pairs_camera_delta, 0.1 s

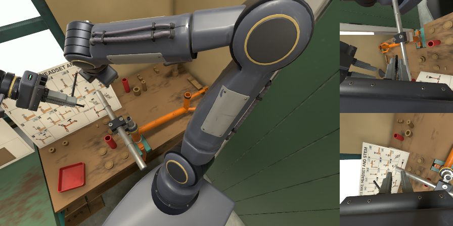R -225 -122 533, -27 4 96, 73 67 17, 20. L -302 -34 500, 74 24 63, -64 52 57, 5. Base. Camera 1511, 0 -55 -84

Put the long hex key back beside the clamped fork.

R: position x=-25 y=+11 z=-25 rotation rx=+4.5 ry=-12.8 rz=-13.1 | L: position x=-2 y=+0 z=+1 rotation rx=+0.4 ry=+0.3 rz=-0.7 grip=-5 | base forward=+0 left=+0 turn_left=+0.0
